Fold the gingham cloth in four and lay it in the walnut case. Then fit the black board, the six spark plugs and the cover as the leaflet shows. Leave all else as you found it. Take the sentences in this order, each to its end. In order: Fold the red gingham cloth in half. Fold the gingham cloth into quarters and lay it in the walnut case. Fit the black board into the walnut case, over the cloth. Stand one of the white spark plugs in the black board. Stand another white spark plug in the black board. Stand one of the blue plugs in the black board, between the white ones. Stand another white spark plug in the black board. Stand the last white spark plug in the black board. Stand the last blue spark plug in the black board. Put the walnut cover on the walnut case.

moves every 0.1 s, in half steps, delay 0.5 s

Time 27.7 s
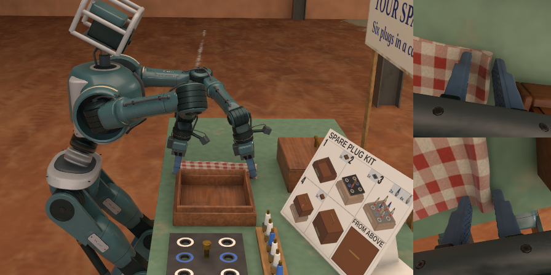C521 R475709699485599501493500400026e490621632 L543708695527596498493500400026e496643763

R520446499504474494500 L485446528500524500500
R535464494507456492500 L471462539501542502500
R542480490509446491500 L463478547502554504500e497482580
R545488486508442489500 L460488549502560504500
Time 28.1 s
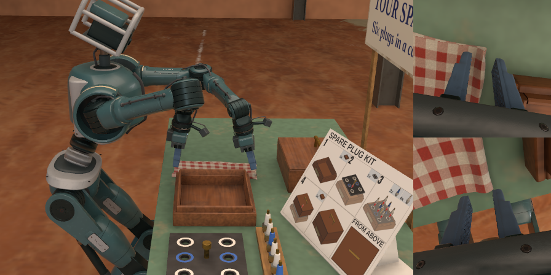C521 R475697698487599501496501400026e487616629 L543697694528596498493500400026e496638763

R543488487508442489500 L458490550504560503500
R545488486508442489500 L457490553504560503500
R543490487508442489500e491514473 L456492551502558504500
R543490487510440488500e489514474 L456492551502560504500
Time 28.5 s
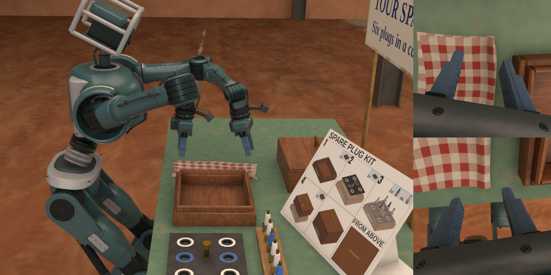C521 R482690697492600503525505403056e484614624 L537689702525596491466501406053e496633776

R543488487510440488500e487512475 L457490553504560503500
R543488487510442488500 L457490553503560501500
R542488490508442489500 L456490551503560501500
R540490491508444489500 L458490550504558503500
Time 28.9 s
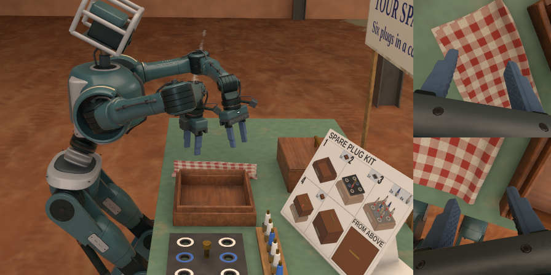C521 R491687694498600507564507423056e482618618 L528687713518597483428501431056e493633793

R536490491508450489500 L463492547502552504500
R529492490507458492500 L468494539502542504500e480500535
R521494494504470496500 L478494527503530501500
R512496496503482496500 L488496515503518501500
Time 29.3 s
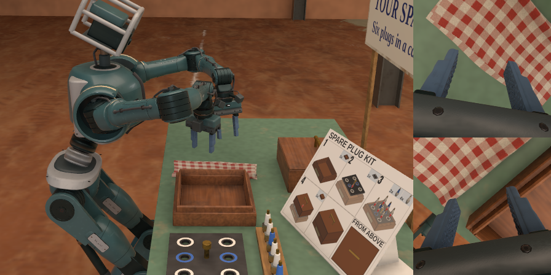C521 R502684692501599515593504465056e479622612 L517684726507597479403502476056e488635807

R504498498501492497500 L495500507501508502500
R502500499
L500500500
L500500500500500500500
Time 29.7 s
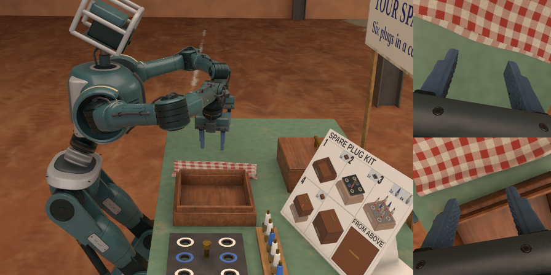C521 R507683690501598520600501490056e478625609 L511683733500598479400501502056e484635815

R498502501500500500520 L500500500500500500520
R500508504 L500508496496500500500
R501518511503500501500 L502518490491500500500
R503536519506500499500e509514504 L502534481483500502500
R504552525509500500500e512522505 L500550473474502502500
R504566530509502500500e516532510 L500564469470502502500
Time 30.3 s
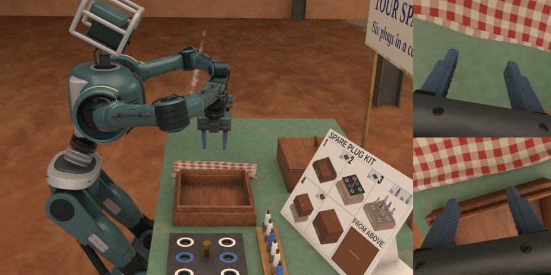C521 R508683690502598521600499494057e478626609 L511683734499598479400500506057e483635815

R505576531511502499500e517540512 L502572468469500500500
R504570525e516532514 L502566477478500500500
R503558514504500500500 L500556487487500500500
R501540506 L499538494494500501500
